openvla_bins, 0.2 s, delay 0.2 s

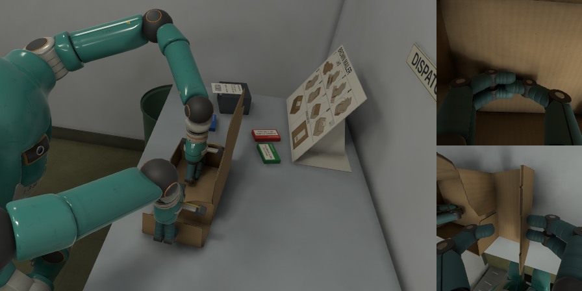R -101 171 905, 3 48 88, -25 85 -46, 43, tips 0 -29 130, 12 31 131, -12 31 131. L -74 99 1122, -11 81 57, -22 54 -81, 0, tips 0 4 125, 12 0 126, -12 0 126. Base. Camera 1537, 12 -81 -58

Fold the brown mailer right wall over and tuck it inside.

125 141 129 115 131 125 76 128 128 128 128 128 128 128 128 128 128 128 128 128 128 128 0 128 128 128 128 128 128 128 128 128 128 128 128
